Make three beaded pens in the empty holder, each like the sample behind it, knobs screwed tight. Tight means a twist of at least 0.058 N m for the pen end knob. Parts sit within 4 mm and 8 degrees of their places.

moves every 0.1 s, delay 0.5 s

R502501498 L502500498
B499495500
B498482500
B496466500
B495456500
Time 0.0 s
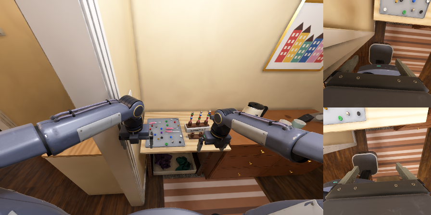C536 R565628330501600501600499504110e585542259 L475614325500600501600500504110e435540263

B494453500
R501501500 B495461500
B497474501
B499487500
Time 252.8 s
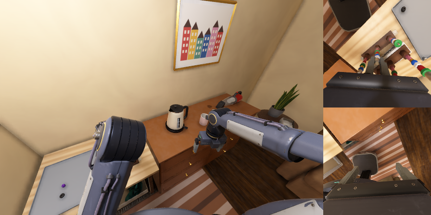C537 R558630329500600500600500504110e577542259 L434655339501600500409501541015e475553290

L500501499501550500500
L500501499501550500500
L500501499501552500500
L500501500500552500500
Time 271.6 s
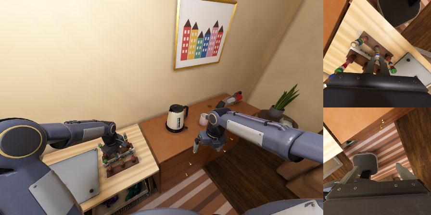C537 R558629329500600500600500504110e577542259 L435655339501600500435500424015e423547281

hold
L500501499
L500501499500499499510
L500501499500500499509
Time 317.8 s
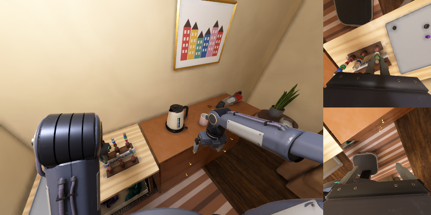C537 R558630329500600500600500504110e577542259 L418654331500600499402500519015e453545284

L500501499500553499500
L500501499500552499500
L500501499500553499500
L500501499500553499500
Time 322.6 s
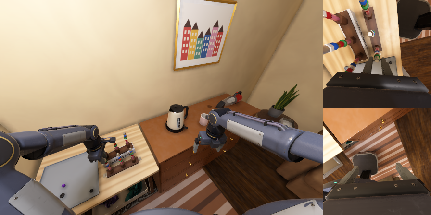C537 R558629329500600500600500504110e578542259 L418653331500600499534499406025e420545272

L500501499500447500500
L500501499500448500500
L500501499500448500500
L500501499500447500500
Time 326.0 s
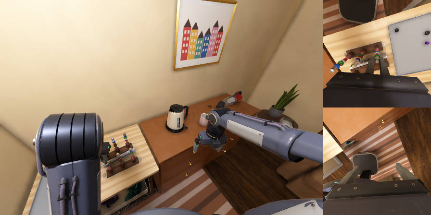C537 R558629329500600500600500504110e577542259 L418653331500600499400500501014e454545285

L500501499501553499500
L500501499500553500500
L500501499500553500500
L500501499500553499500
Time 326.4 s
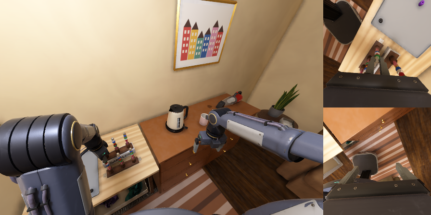C537 R558629329500600500600500504110e577542259 L418653331499600499430500571014e444543280

L500501499500553499500
L500501499500553500500
L500501499500552500500
L500501499500553500500
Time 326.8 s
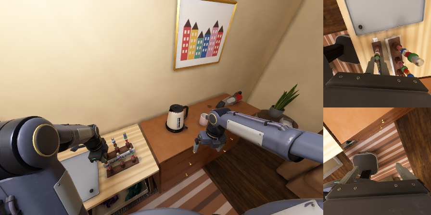C537 R558629329500600500600500504110e577542259 L418653331500600500503500600014e435543276

L500501499500552499500
L500501499500553499500
L500501499500553500500
L500501499501553500500
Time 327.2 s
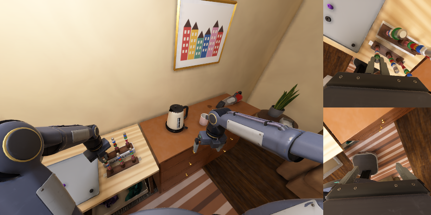C537 R558629329500600500600500504110e577542259 L418654331500600500575500567014e429543274

L500501499500553499500
L500501499500553499500
L500501499500553500500
L500501499500554500500
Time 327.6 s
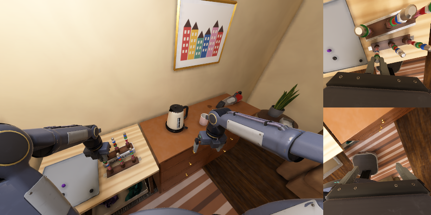C537 R558629329500600500600500504110e577542259 L418654331500600499600500493014e425544273

L500501499500552499500
L500501499500552499500
L500501499500554500500
L500501499500551500500
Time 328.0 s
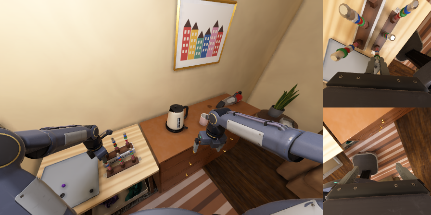C537 R558629329500600500600500504110e578542259 L418654331500600499563499423014e421545272

L500501499500539499500
L500501499500480500500
hold
hold
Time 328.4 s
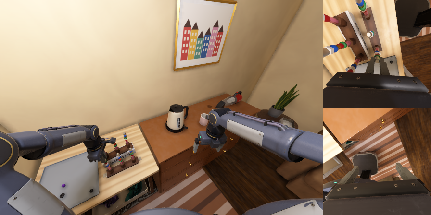C537 R558629329500600500600500504110e577542259 L418654331500600499490499401014e418545272

hold
hold
hold
L500501499500500500510
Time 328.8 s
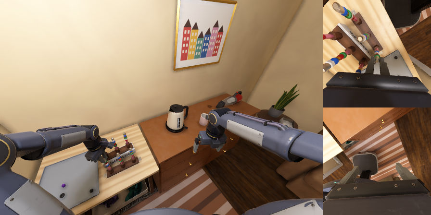C537 R558629330500600500600500504110e577542259 L418654331500600499487499401015e418546272

hold
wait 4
L500498499500500500540
L500486499500500500540
L501471498501500500540
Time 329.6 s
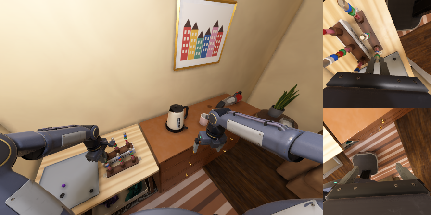C537 R558629329500600500600500504110e577542259 L418654331500600499487499401023e418546272

L505462489501500500540
L511461479500500500540
L516467468499500500540
L519477462499500500540
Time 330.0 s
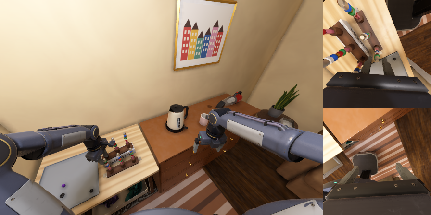C537 R558629329500600500600500504110e578542259 L418653331500600498487498401046e418545270

L518488465
L514495471
L508499484500500500500
L503501494
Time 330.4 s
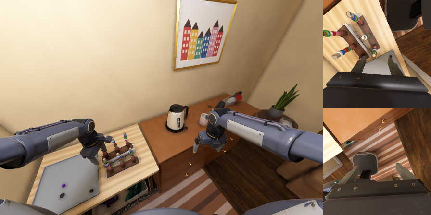C537 R558629329500600500600500504110e577542259 L421636325500600500487500401077e419542253

hold
hold
hold
hold
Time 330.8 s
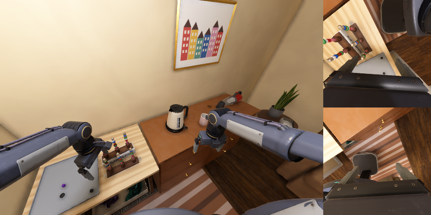C537 R558629330500600500600500504110e577542260 L427631311500600499488499401110e418543240

hold
hold
hold
hold
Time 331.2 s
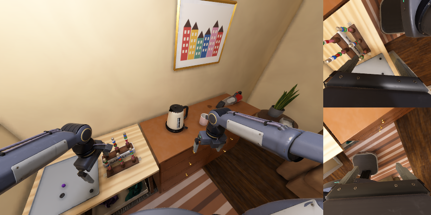C537 R558629330500600500600500504110e577542260 L428631311500600499488499401110e418543240

hold
hold
hold
hold
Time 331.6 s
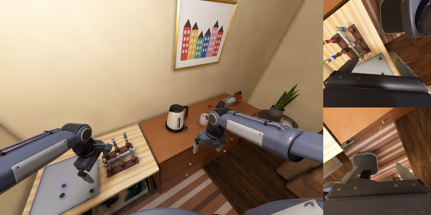C537 R558629330500600500600500504110e577542260 L428631311500600499488499401110e418543240

hold
hold
hold
hold
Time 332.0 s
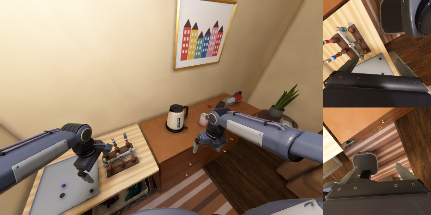C537 R558629330500600500600500504110e577542260 L428631311500600499488499401110e418543240

done
